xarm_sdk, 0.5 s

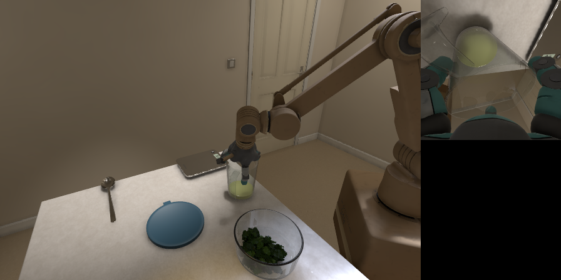R 567 43 130, 13 -32 -94, 34 -88 34, 117, tips 0 -67 120, 58 33 120, -64 37 121. Camera 442 723 582, 30 -84 -45, -95 -32 -3
arm.set_servo_cartesian([567.2, 43.5, 130.4, 160.1, -0.2, 21.5])
arm.set_gripper_position(750)
arm.move_thumb(0.0, -66.8, 119.8)
arm.move_index(57.8, 33.4, 120.1)
arm.move_middle(-63.6, 36.7, 120.7)

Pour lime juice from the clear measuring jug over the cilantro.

arm.set_servo_cartesian([566.8, 43.1, 150.3, 160.1, -0.2, 21.5])
arm.set_gripper_position(647)
arm.move_thumb(0.0, -47.7, 120.7)
arm.move_index(33.6, 19.8, 119.9)
arm.move_middle(-40.4, 22.7, 124.3)
